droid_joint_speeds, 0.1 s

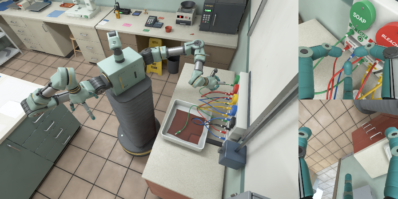R joints 162 69 -105 123 -110 163 116, 218 -344 442, 0 0 -100, 57 82 0, 142, tips 0 -82 147, 71 41 147, -71 41 147. L joints 106 53 -112 112 103 -149 -49, 532 480 271, 33 83 -45, 81 0 58, 26, tips 0 21 133, 18 -11 132, -18 -11 132. Torso joints 437. Base. Camera 852 -349 1132, -51 33 -79, 63 77 -8

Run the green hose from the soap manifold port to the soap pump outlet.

[0.00, 0.00, 0.00, 0.00, 0.00, 0.00, 0.01, 0.00, 0.000, 0.000, 0.000, 0.000, 0.000, 0.000, 0.000, 0.000, 0.000, 0.35, -0.26, -0.05, -0.01, 0.46, 0.45, 1.33, 0.82, 0.000, 0.000, 0.000, 0.000, 0.000, 0.000, 0.000, 0.000, 0.000, 0.000, 0.000, 0.000, 0.00]
